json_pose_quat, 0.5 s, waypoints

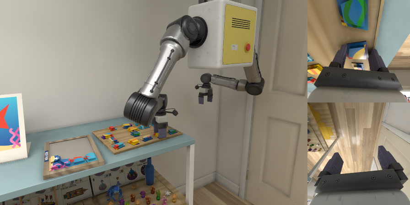R 338 -356 940, 0 0 -100, 0 -100 0, 94. L 196 229 886, 0 0 -100, -94 34 0, 60. Base. Camera -565 893 1287, 75 -62 -23, -64 -77 -2
{"right": {"position": [0.338, -0.356, 0.940], "rotation": [0.000, -1.000, 0.000, 0.000], "gripper": 0.094}, "left": {"position": [0.196, 0.229, 0.886], "rotation": [0.001, -0.575, 0.818, 0.001], "gripper": 0.060}, "base": [0.000, 0.000, 0.000]}

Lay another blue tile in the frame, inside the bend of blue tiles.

{"left": {"position": [0.196, 0.229, 0.887], "rotation": [0.001, -0.577, 0.817, 0.001], "gripper": 0.043}}
